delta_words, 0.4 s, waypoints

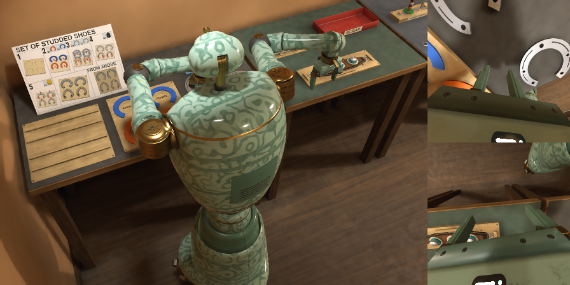R 456 1193 1332, 0 100 0, -86 0 -51, 110. L -59 1256 1294, 1 100 0, 91 -1 -42, 38. Base. Camera 1303, -1 77 64, 100 1 0

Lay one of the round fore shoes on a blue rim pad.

R right 0 L right 51 up 7 near 34 tipnear 1 ccw 30 B500500500
